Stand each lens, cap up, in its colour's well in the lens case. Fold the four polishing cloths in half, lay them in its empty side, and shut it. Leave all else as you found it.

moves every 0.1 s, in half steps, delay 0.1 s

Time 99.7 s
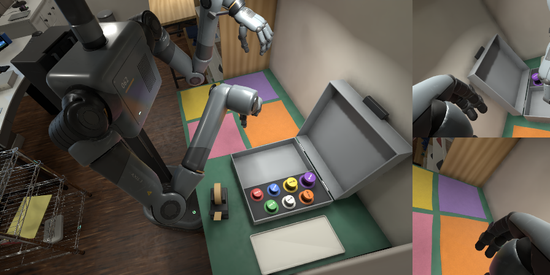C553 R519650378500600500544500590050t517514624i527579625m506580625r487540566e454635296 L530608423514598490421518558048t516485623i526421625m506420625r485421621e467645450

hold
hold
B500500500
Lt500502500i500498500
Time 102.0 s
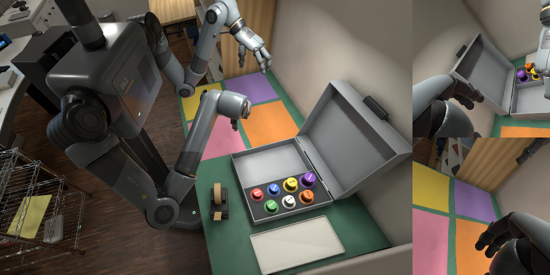C553 R509655380500600500534500594050t517514624i527579625m506580625r487540566e449637294 L528626420513598488428518567091t517505624i529399625m506398625r487460567e455652438

R456522517500484500500 L487574494500512500500t500498499i500504500m500504500e422504561
R454524513501484502500 L482574490500514500500t500496500i500504500m500505500e428502543
R454524513501484502500 L477570486501518502500t500496500i500504500m500505500
R455522515500484500500 L472566484504520502500t500495500m500505500
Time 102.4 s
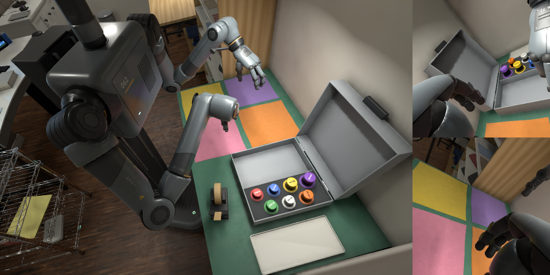C553 R499660384500600500522500598050t517514624i527579625m506580625r487540566e444639293 L525643419511599488435516574082t517502624i528404625m506403625r487460567e438653450

R454524516500484500500 L468564482507522503500i500504500m500505500
R452528517500484500500t500499500i500501500m500501500 L466564483507522503500t500495500i500502500m500503500
R447534520500484500500 L464562482507522503500t500485500i499508500m500508499r500500498
R443538522500482500500 L463562481507522503500t500496500i500503500m500504500r500501500
